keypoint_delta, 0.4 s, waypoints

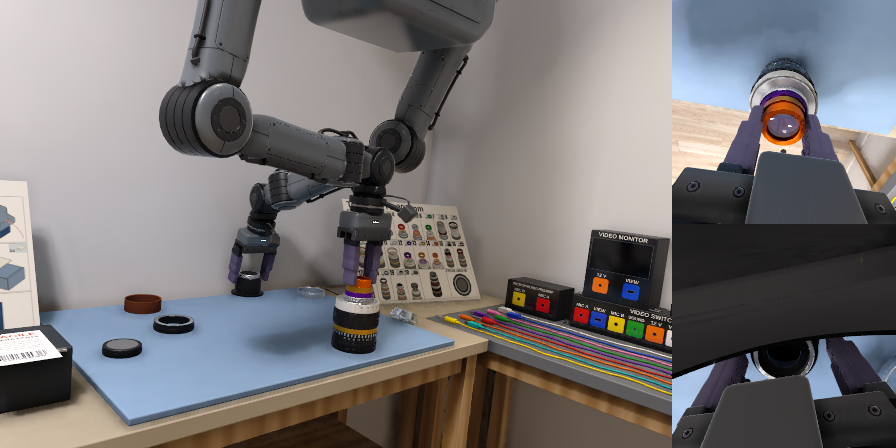R -194 277 1310, -17 97 19, 75 0 67, 82. L 63 189 973, 0 100 0, 74 0 67, 42. Base. Camera 334, 1 10 100, 100 -9 0

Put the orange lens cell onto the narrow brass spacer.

R501511501499500500499501499 L500501500509500509490500491 B500500500
